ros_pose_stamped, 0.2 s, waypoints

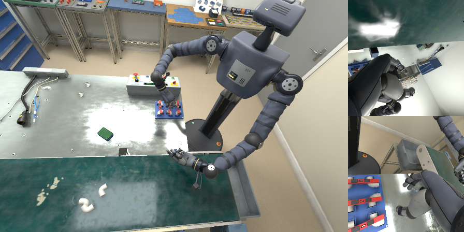R 378 -275 193, -1 0 -100, -13 99 0, 50, tips 15 14 124, 23 79 125, 6 79 125, -10 40 66, -21 39 60. L 648 -6 266, 22 -91 35, -1 36 93, 25, tips 15 -20 125, 15 -74 126, 7 -44 74, -10 -40 66, -21 -40 59. Base. Camera 899 121 1011, -48 -30 -83, -67 73 13
right_pose: {position: {x: 0.3778, y: -0.2746, z: 0.1930}, orientation: {x: 0.063, y: -0.998, z: 0.001, w: 0.004}}
right_gripper: {position: 0.0503}
right_thumb: {thumb_x: 0.0151, thumb_y: 0.0140, thumb_z: 0.1243}
right_index: {index_x: 0.0234, index_y: 0.0793, index_z: 0.1252}
right_middle: {middle_x: 0.0062, middle_y: 0.0793, middle_z: 0.1252}
right_ring: {ring_x: -0.0098, ring_y: 0.0401, ring_z: 0.0657}
right_little: {little_x: -0.0214, little_y: 0.0388, little_z: 0.0596}
left_pose: {position: {x: 0.6483, y: -0.0059, z: 0.2660}, orientation: {x: 0.564, y: 0.090, z: 0.066, w: 0.818}}
left_gripper: {position: 0.0245}
left_thumb: {thumb_x: 0.0147, thumb_y: -0.0196, thumb_z: 0.1249}
left_index: {index_x: 0.0148, index_y: -0.0744, index_z: 0.1258}
left_middle: {middle_x: 0.0066, middle_y: -0.0438, middle_z: 0.0741}
left_ring: {ring_x: -0.0099, ring_y: -0.0399, ring_z: 0.0660}
left_little: {little_x: -0.0211, little_y: -0.0395, little_z: 0.0591}
base: {forward: 0.0000, left: 0.0000, turn_left: 0.000}

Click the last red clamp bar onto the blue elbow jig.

finished: true
